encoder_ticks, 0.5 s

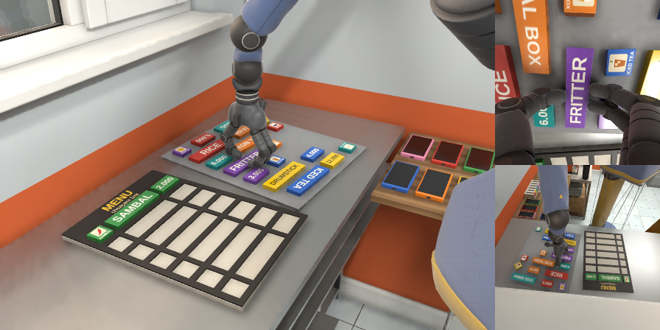R joints 38 114 -97 99 -32 11 -46, 150 -937 20, 1 0 -100, -58 82 -1, 34, tips 0 -29 159, 15 27 160, -15 28 161. Torso joints 788. Base. Camera 494 177 661, -26 -83 -49, -95 30 0
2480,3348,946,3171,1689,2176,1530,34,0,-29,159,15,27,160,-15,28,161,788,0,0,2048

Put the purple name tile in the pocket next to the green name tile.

2479,3351,951,3173,1685,2177,1530,17,0,-26,157,15,23,159,-15,23,159,788,0,0,2048
